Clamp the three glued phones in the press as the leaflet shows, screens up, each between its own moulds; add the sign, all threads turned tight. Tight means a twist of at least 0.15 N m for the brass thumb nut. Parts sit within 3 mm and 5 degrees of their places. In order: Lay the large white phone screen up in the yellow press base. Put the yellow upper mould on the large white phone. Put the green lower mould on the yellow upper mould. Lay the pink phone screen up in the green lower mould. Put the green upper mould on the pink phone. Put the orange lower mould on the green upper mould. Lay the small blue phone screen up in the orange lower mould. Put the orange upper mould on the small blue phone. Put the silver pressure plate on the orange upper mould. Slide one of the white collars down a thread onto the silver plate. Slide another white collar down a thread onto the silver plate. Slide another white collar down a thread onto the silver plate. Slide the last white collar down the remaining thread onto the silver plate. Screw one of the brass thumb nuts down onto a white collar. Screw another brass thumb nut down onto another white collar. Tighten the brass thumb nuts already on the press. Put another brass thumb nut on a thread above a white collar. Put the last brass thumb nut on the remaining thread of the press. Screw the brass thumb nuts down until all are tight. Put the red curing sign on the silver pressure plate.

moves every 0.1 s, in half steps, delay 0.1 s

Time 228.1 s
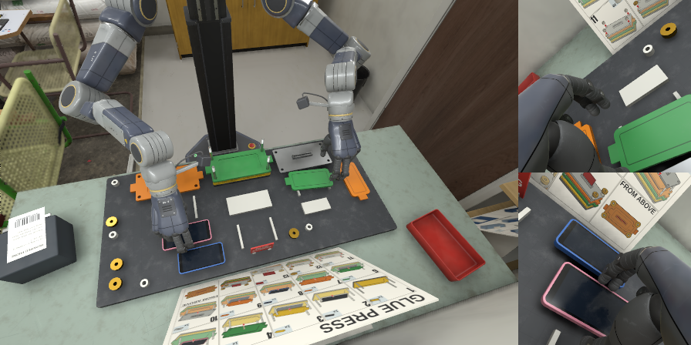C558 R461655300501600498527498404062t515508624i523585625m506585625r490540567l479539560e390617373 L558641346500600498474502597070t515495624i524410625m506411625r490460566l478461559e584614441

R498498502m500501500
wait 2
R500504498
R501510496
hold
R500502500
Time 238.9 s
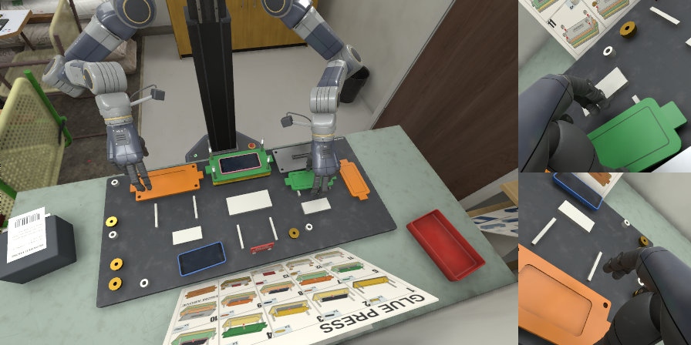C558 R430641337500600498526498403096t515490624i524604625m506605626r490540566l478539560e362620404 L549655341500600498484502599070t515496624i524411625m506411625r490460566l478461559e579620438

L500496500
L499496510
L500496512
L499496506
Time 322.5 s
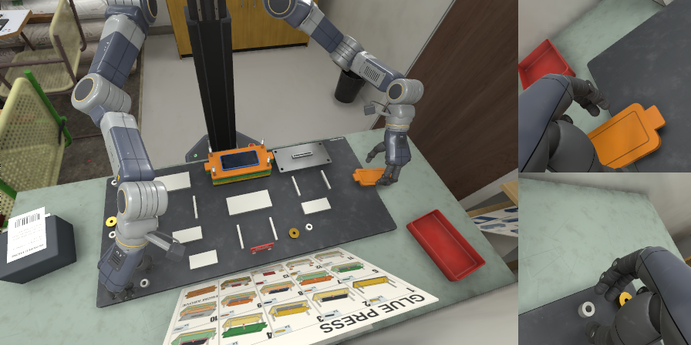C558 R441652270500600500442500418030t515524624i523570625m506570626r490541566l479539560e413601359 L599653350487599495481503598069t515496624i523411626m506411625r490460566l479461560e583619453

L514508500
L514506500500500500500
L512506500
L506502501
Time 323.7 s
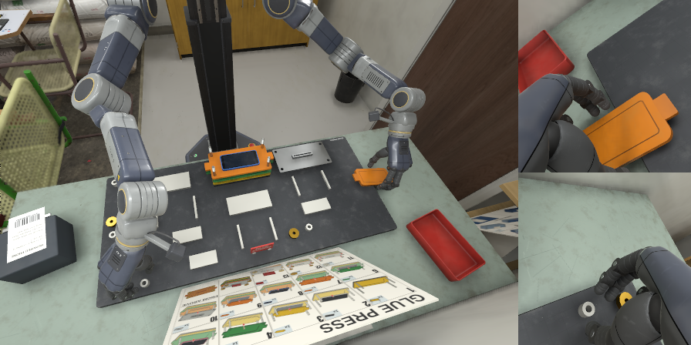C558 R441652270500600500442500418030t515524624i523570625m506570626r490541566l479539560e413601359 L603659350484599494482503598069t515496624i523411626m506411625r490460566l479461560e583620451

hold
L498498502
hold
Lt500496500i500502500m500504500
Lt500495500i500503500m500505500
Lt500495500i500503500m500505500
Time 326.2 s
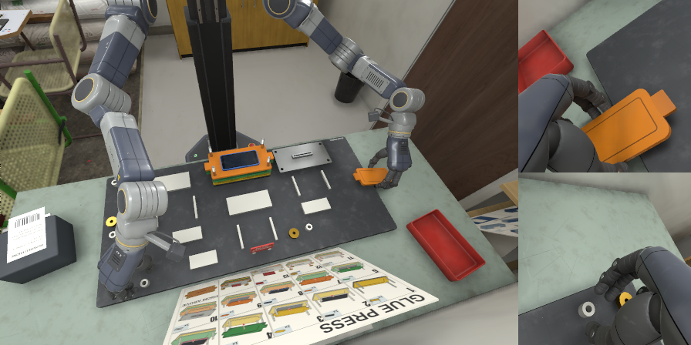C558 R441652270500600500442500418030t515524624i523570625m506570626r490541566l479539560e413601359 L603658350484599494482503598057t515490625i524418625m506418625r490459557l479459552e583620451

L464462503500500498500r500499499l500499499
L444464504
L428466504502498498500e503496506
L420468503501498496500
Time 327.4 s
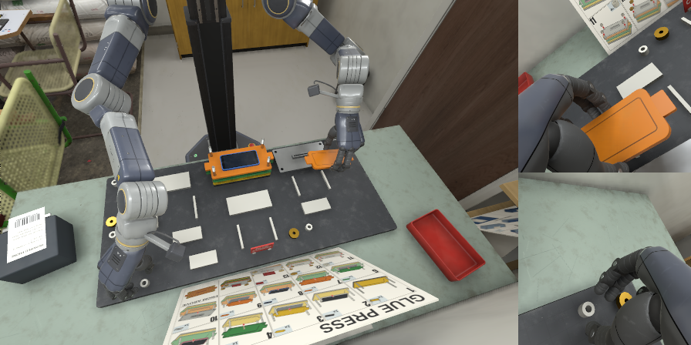C558 R441652270500600500442500418030t515524624i523570625m506570626r490541566l479539560e413601359 L558639351491600496480502598057t515490625i524418625m506418625r490458556l478458551e583619448

L416478504501498496500e497484448
L416480504e494482444
L416480506502500498500e487484439
L416482506502500498500e483484434
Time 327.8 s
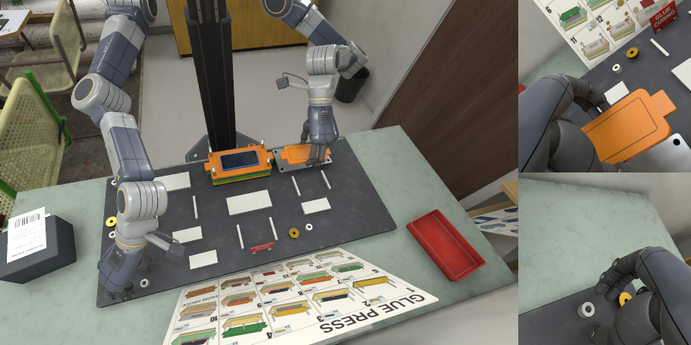C558 R441652270500600500442500418030t515524624i523570625m506570626r490541566l479539560e413601359 L539634352493600496479502598057t515490625i524418625m506418625r490458556l478458551e582616438

L416484504501500496500e478482430
L414488506e470484429
L414488506502498498500e461484427
L414492506501498496500e458484427
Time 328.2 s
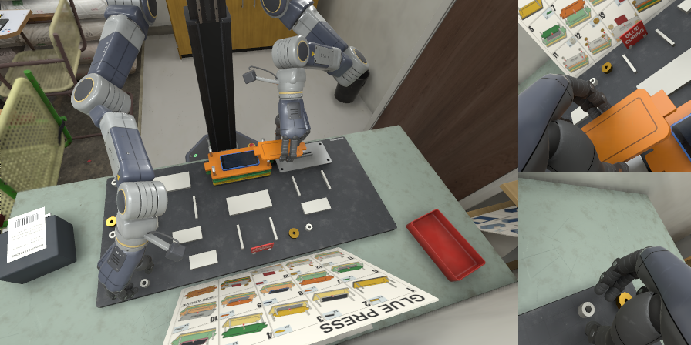C558 R441652270500600500442500418030t515524624i523570625m506570626r490541566l479539560e413601359 L521631352496600497478502598057t515490625i524418625m506418625r490458556l478458551e577613423

L414496504e450486430
L416506506502500498500e445492439
L420516505502498498500e442498448
L438536505499498496500e453508468
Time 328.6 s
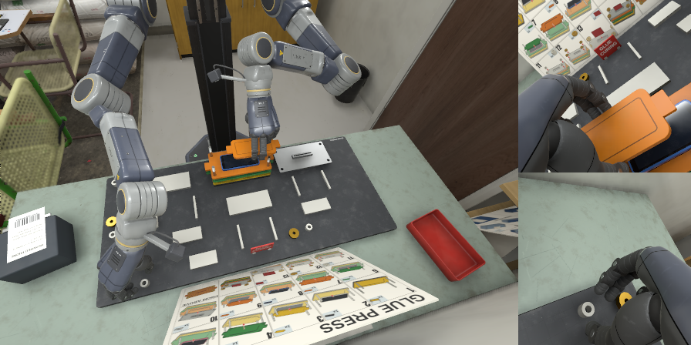C558 R440652270500600500442500418030t515524624i523570625m506570626r490541566l479539560e413601359 L502632353498600499477501597057t515490625i524418625m506418625r490458556l478458551e567610408

L456552504e470520488
L478550503500500500500e486522502
L494540503
L500522502
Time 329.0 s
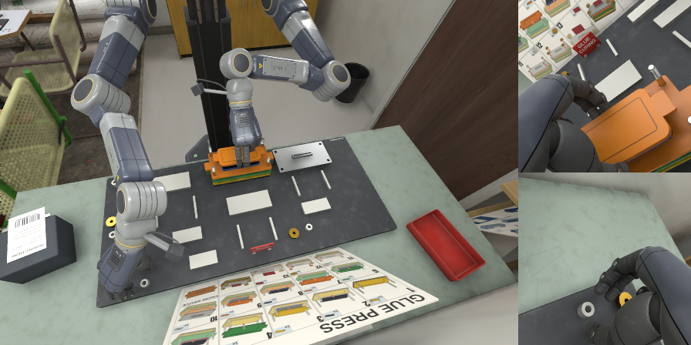C558 R440652270500600500442500418030t515524624i523570625m506570626r490541566l479539560e413601359 L494642353500600499476501597057t515490625i524418625m506418625r490458556l478458551e559613403

hold
hold
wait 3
L505498503
hold
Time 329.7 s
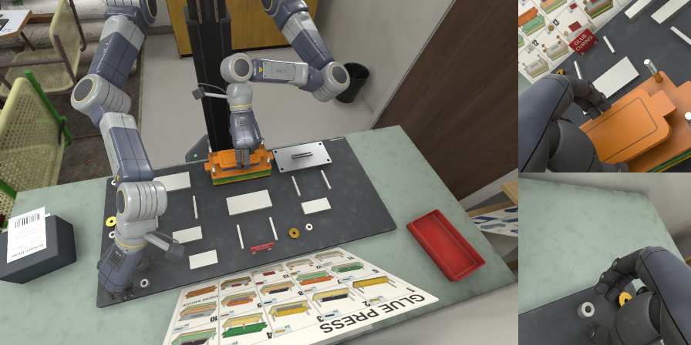C558 R440652270500600500442500418030t515524624i523570625m506570626r490541566l479539560e413601359 L494644353500600499477501597057t515490625i524418625m506418625r490458556l478458551e559614405

hold
L500500502
hold
L500500502500500498500
L498500500497500496500
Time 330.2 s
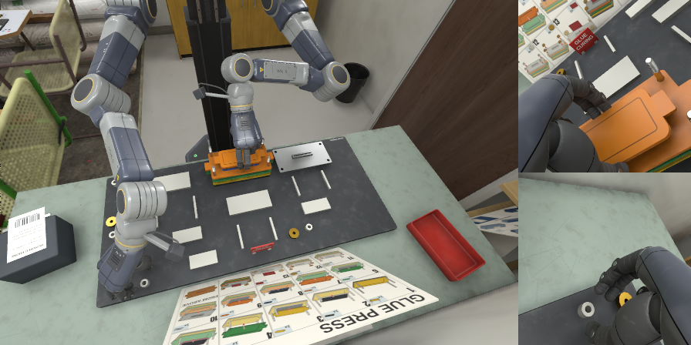C558 R440652270500600500442500418030t515524624i523570625m506570626r490541566l479539560e413601359 L494644353500600499477501597057t515490625i524418625m506418625r490458556l478458551e560615405

L496502499497500492500
L494504501497500492500i498506500m501508499r500499499
L494502501497500494500
L498502500497500496500
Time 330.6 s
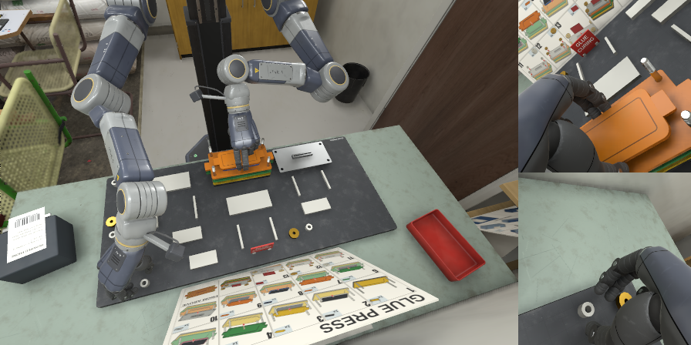C558 R440652270500600500442500418030t515524624i523570625m506570626r490541566l479539560e413601359 L493645353505600497477504597057t515490625i523417625m507418625r490457556l478458551e558614403

hold
L502500502
hold
L504498501
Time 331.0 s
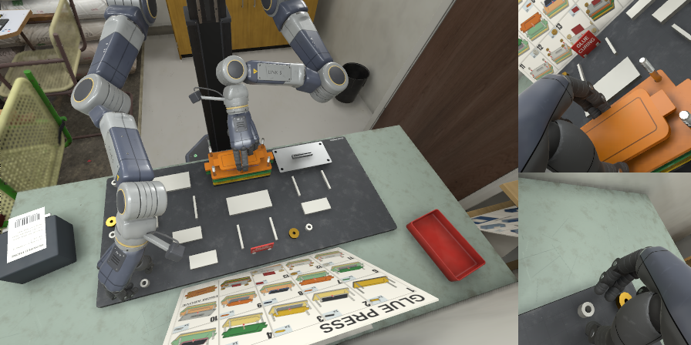C558 R440652270500600500442500418030t515524624i523570625m506570626r490541566l479539560e413601359 L494645352506600496477505597057t515490625i522417625m507418626r490457555l478458551e557614403

hold
L502502500501500504500
L502504500503500506500
L502504502503500506500
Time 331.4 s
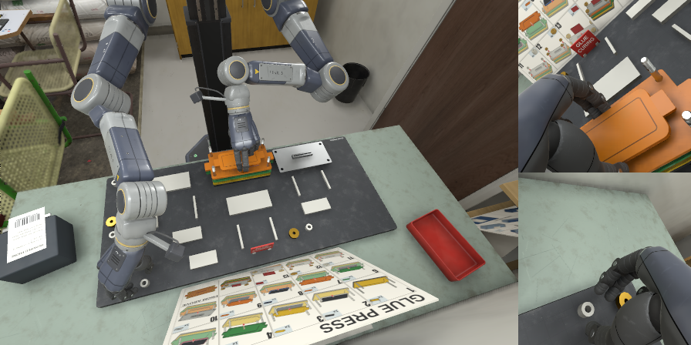C558 R440652270500600500442500418030t515524624i523570625m506570626r490541566l479539560e413601359 L494645352504600497477504597057t515490625i522418626m507418626r490457555l478458551e558614404

L502506502503500506500
L502506502503500506500
hold
hold
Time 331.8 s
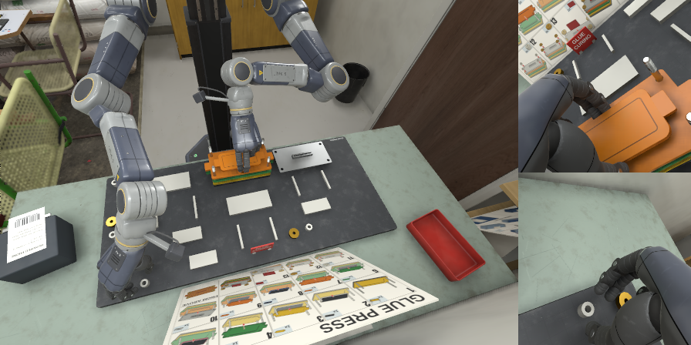C558 R440652270500600500442500418030t515524624i523570625m506570626r490541566l479539560e413601359 L494646352500600499477501597057t515490625i522418626m507418626r490457555l478458551e559615405

Lt500489499i500505500m500506499
L500502502t500496500i500502500m500502500
Lt500501500i500499500m500499500
Lt500502500i500498500m500498500
L501496504t500503500i500496500m500496500
L501490504t500504500i500495500m500495500
L500490502t500503500i500497500m500495500r500501501l500500501
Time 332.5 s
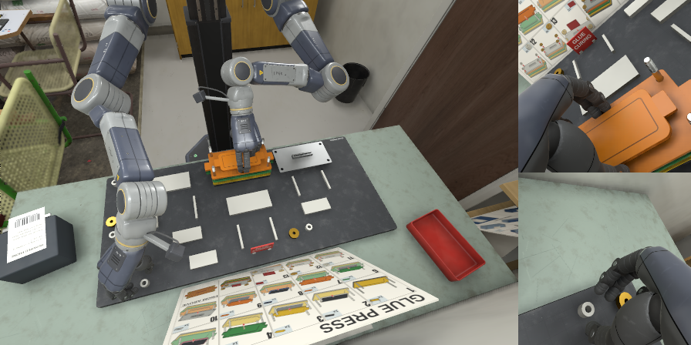C558 R440652270500600500442500418030t515524624i523570625m506570626r490541566l479539560e413601359 L494645352500600499477501597064t515493625i523414626m507415626r490457555l478458551e559615405

Li500498500r500502504l500502504
Li501499500m499499500r500503505l500501503
Lr500501506l501502505
L500494502t500505500i501495500m499495500l500500503
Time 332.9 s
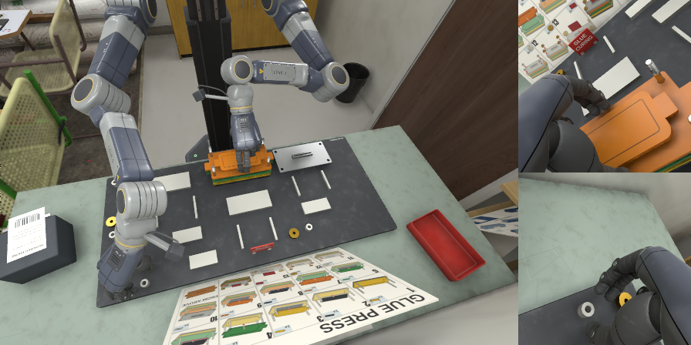C558 R440652270500600500442500418030t515524624i523570625m506570626r490541566l479539560e413601359 L494644352500600499477501597069t515496625i523412626m507411626r490460560l478459554e559615405

L503472504t500513500i500487500m500487500r500500502l500500503e503482492
L511448507t500514499i500487500m500486500r500500502l500500502
L536442511i500492499r500500502
L563450517500498500500i500497499r500500502
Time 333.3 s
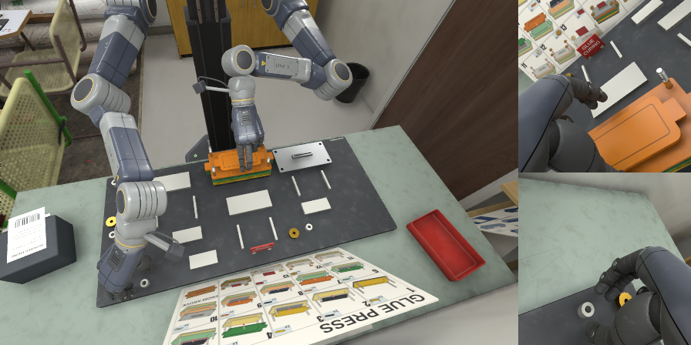C558 R440652270500600500442500418030t515524624i523570625m506570626r490541566l479539560e413601359 L496637353500600498477501597096t515509624i524397625m506398626r490460564l478460558e560612403

L584474523r500500502l501500501e560496550
L594498525e567508573
L596518525l500501501e563520592
L594530525l500501501e553526602
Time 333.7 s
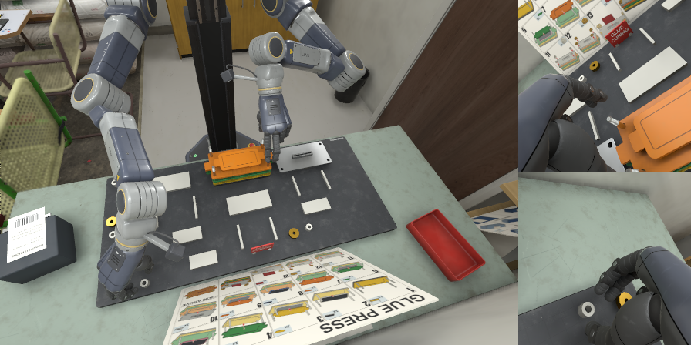C558 R440652270500600500442500418030t515524624i523570625m506570626r490541566l479539560e413601359 L515633357500600499476501597096t515511623i524398626m506396626r490460566l479460559e572611414

L592538525500498498500e541528605
L588542524e531528605
L578548521e518524598
L565548517e508522586
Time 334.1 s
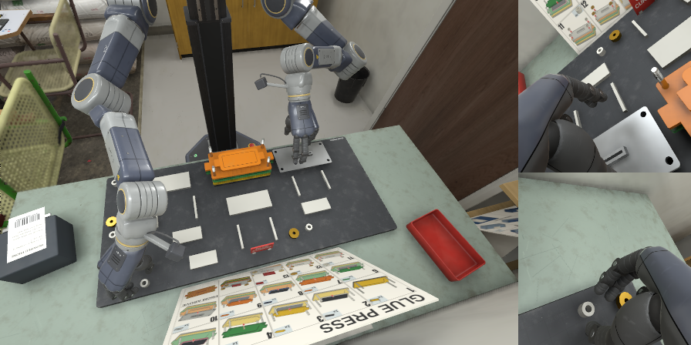C558 R440652270500600500442500418030t515524624i523570625m506570626r490541566l479539560e413601359 L535642363501600498475502597096t515511623i524398626m506396626r490460566l479461560e582617438

L546542512498498500500e501516563
L525534509
L511520505
hold
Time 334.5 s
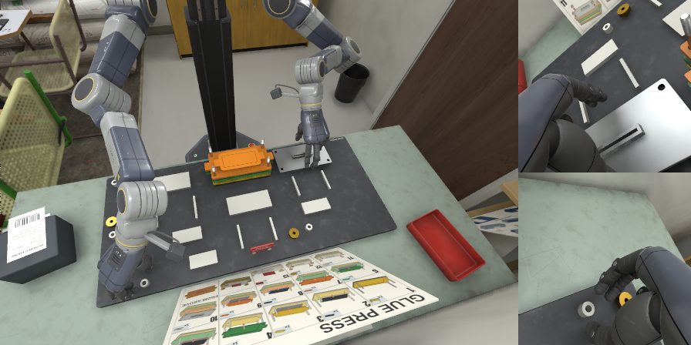C558 R441652270500600500442500418030t515524624i523570625m506570626r490541566l479539560e413601359 L544651365500600498475502597096t515511623i524398626m506396626r490460566l479461560e582621453

hold
hold
hold
L498510502
L498522502
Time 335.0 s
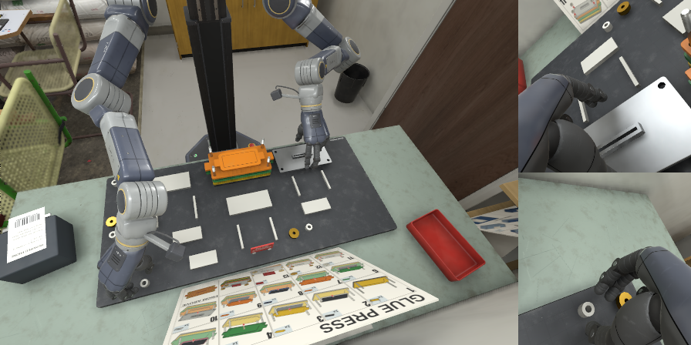C558 R441652270500600500442500418030t515524624i523570625m506570626r490541566l479539560e413601359 L544652365501600498474502597096t515511623i524398626m506396626r490460566l479461560e582622454

L498526502
L499524504
L498512502
hold
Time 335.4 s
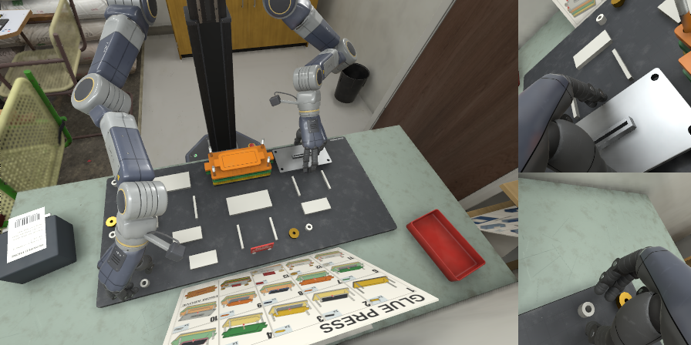C558 R441652270500600500442500418030t515524624i523570625m506570626r490541566l479539560e413601359 L544657365500600498474502597096t515511623i524398626m506396626r490460566l479461560e580624456

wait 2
L500500502t500493501i500503500m500504500
L500502502i500503500
Lt500495501i500501500m500504500
Lt500500501i500494499m500504500
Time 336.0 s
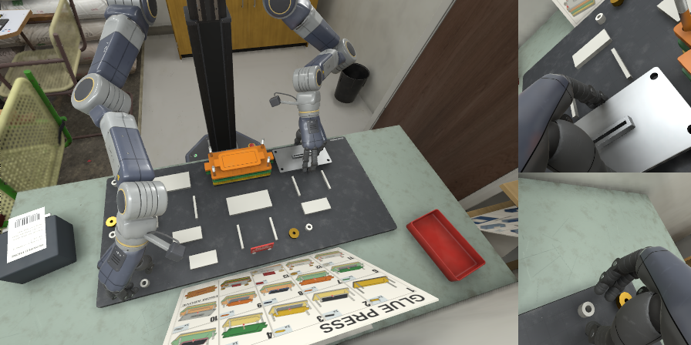C558 R441652270500600500442500418030t515524624i523570625m506570626r490541566l479539560e413601359 L544657365500600498474502597092t515508624i523402627m506399626r490460566l479461560e580624456

Lm500504500
Lm500504500
Lt500498501i500499500m500499500
L498496502t500488502i500506502m500504500r500500499l500500499
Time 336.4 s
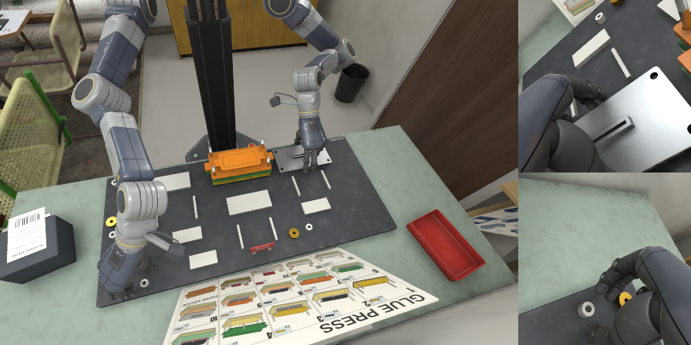C558 R441652270500600500442500418030t515524624i523570625m506570626r490541566l479539560e413601359 L544657365500600498474502597094t515509624i523397625m506403625r490460566l479461560e580624456

L498486502t500477503i500512503m500509500r500500497l501500497
L500470500t501470503i499515503m500514500
L500446500m500516499r500500497l501499497
L496426503t501481499m500510499r500500497l501500497e519464463
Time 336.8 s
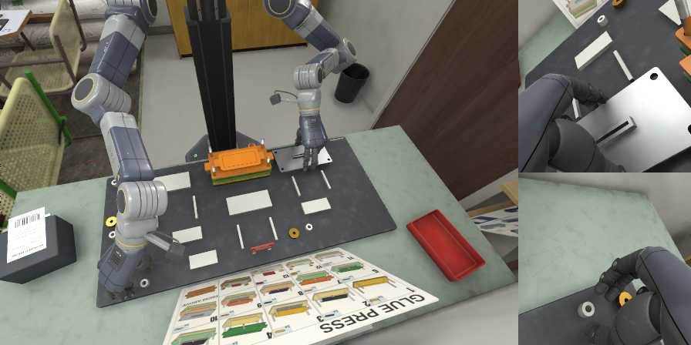C558 R441652270500600500442500418030t515524624i523570625m506570626r490541566l479539560e413601359 L544654365500600498474502597074t515495627i523405627m506406626r490460564l479461557e581623455

L484414500t500490497i500506499m500505499r500500497l500500498e521456447
L471414496t499523497i501489497m500503500r500500504l500500504e515456433
L475448497t499518498i501490497m500504500
Lt499505499i501494498m500504501l500500504
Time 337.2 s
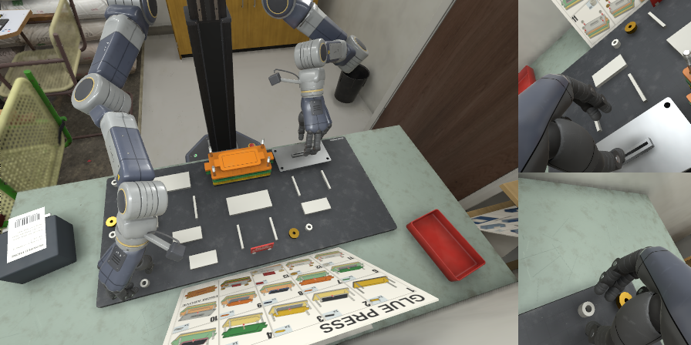C558 R441652270500600500442500418030t515524624i523570625m506570626r490541566l479539560e413601359 L541637364500600498474502597049t516480626i523413627m506419625r491460562l479461556e585615444

Lt500498499i500502499m500504500
L500498502t500495500i500504500m500504501
Lt500495500i500505500m500505500
Li500505500m500505500
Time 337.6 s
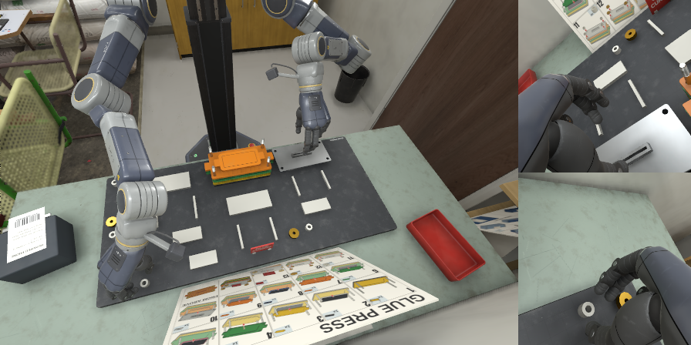C558 R441652270500600500442500418030t515524624i523570625m506570626r490541566l479539560e413601359 L540635364500600498474502597058t515489624i523408625m506424625r490460566l479461560e585614442

L501512504t500511500i500499500m500483500
L507530507t500522500i500489500m500473500
L514548510500498500500t500522499i500487500m500472499
L516560510t500514498m500485499
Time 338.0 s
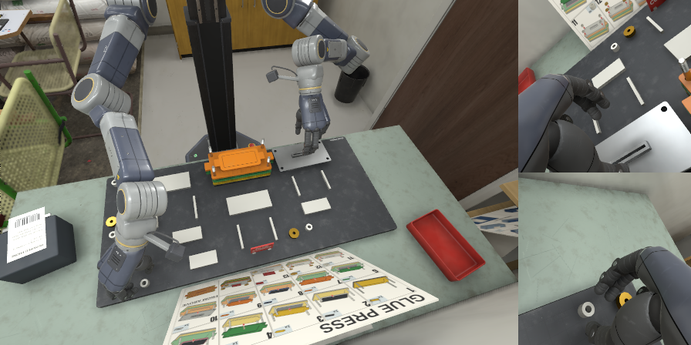C558 R440652270500600500442500418030t515524624i523570625m506570626r490541566l479539560e413601359 L540638365500600498474502597073t515497625i523407626m506411626r490460566l479461560e584616445

L513558508500498500500t500506499i500496500e491524540
L509544507i500497499
L505526505
L501510504
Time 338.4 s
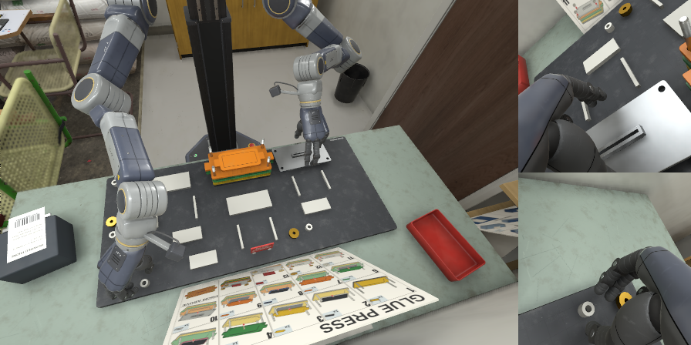C558 R441652270500600500442500418030t515524624i523570625m506570626r490541566l479539560e413601359 L543650366500600498473502596096t515511623i524397625m506396625r490460566l479461560e582621453

hold
hold
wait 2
L498512502500498500500
L498524502
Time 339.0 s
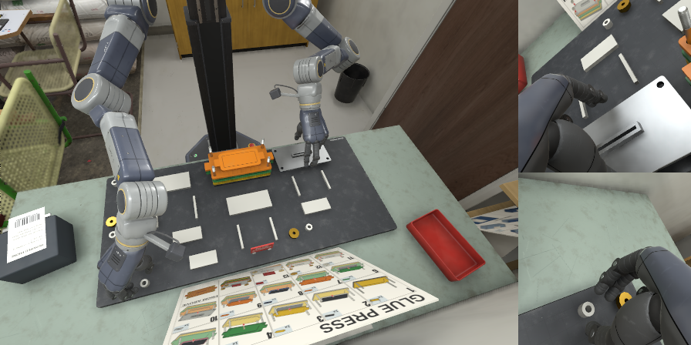C558 R441652270500600500442500418030t515524624i523570625m506570626r490541566l479539560e413601359 L543651366500600498473502596096t515511624i523400626m506396625r490460566l479461560e582622454

L498526502
L500522502
L500514502
hold
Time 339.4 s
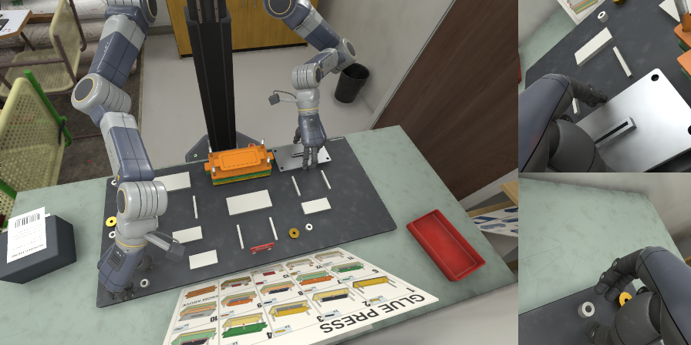C558 R441652270500600500442500418030t515524624i523570625m506570626r490541566l479539560e413601359 L543657366500600498472502596096t515511624i523400626m506396625r490460566l479461560e580624456

hold
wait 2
L498500502t500493501i500500499m500505500
Li500501499
Lt500494500i501496499m500506500
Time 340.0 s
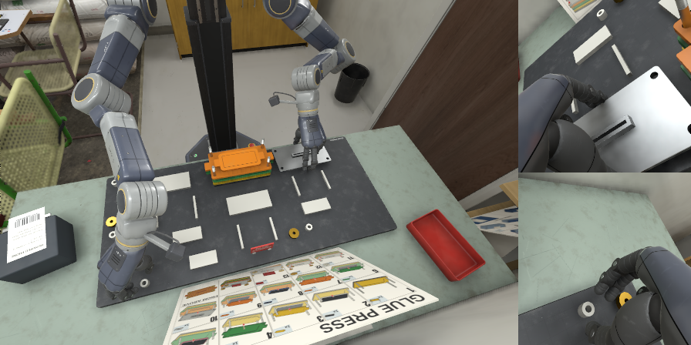C558 R441652270500600500442500418030t515524624i523570625m506570626r490541566l479539560e413601359 L544657366500600498472502596093t515508624i523401626m506399625r490460566l479461560e580625457

L498500500t500500501m500505500
Lm500505501
Lt500491501i500501500m500503500
Lt501479502i499507502m500506500r500500498l500500498
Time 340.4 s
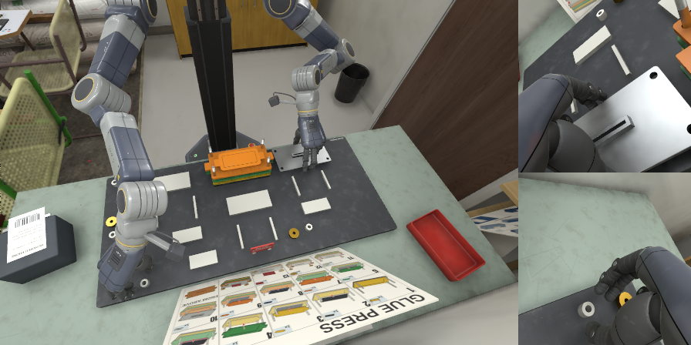C558 R441652270500600500442500418030t515524624i523570625m506570626r490541566l479539560e413601359 L543658366500600498472502596093t515508624i524397625m506403625r490460566l479461560e580625456

L500498502t501469501i499511503m500511500r500500497
L500486502t500471501i499512503m500516500l501500497
L500470502t500473501m500517500r500500497
L498444502r500500497l501499497e515476476
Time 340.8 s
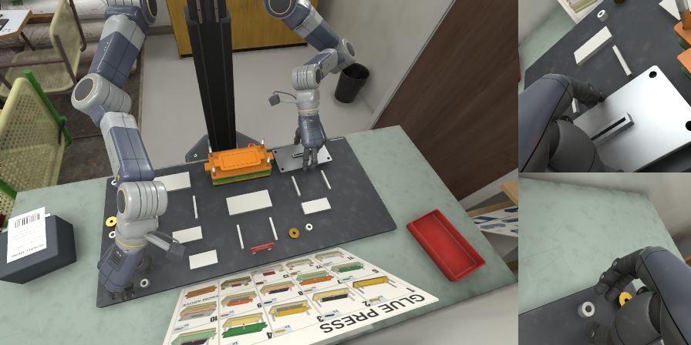C558 R441652270500600500442500418030t515524624i523570625m506570626r490541566l479539560e413601359 L543656366500600498472502596087t515503625i524400626m506401625r491460563l479461557e580625456

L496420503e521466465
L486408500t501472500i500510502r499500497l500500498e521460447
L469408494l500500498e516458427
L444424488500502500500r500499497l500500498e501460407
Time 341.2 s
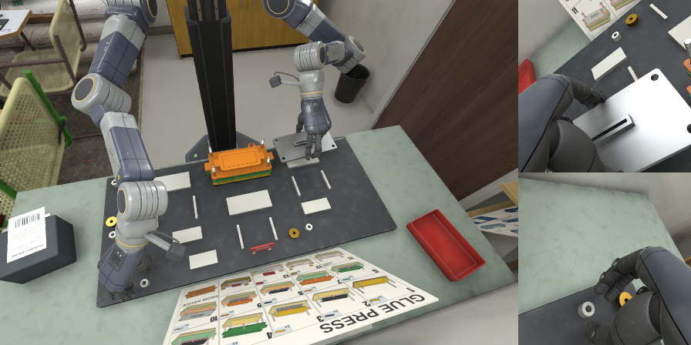C558 R441652270500600500442500418030t515524624i523570625m506570626r490541566l479539560e413601359 L542639366500600498472502596087t515503625i524401626m506402626r490460560l479460554e583618449

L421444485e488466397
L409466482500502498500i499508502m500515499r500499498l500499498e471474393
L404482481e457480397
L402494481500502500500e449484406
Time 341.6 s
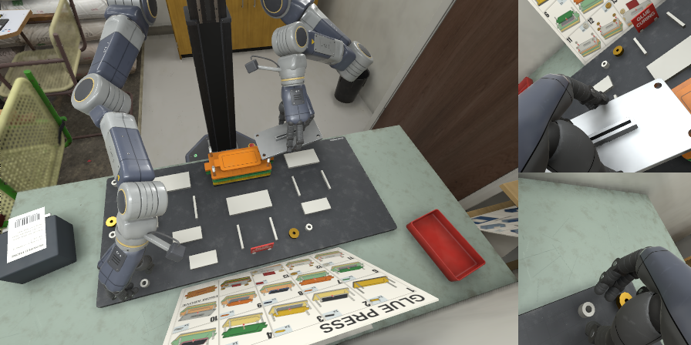C558 R441652270500600500442500418030t515524624i523570625m506570626r490541566l479539560e413601359 L524629362501600498474502596082t515501625i524405627m506403626r490459557l479459552e581611427

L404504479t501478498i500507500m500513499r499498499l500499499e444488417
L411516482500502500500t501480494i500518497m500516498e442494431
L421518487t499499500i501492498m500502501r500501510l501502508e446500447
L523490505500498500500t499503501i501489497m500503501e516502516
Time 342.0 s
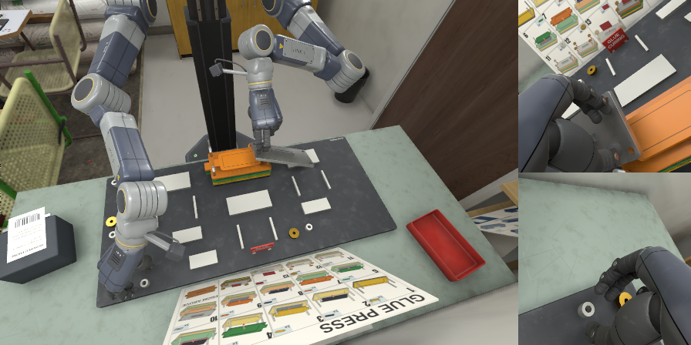C558 R441652270500600500442500418030t515524624i523570625m506570626r490541566l479539560e413601359 L504630357501600498475502597027t516466622i523422627m506426624r490458556l478458551e568607408

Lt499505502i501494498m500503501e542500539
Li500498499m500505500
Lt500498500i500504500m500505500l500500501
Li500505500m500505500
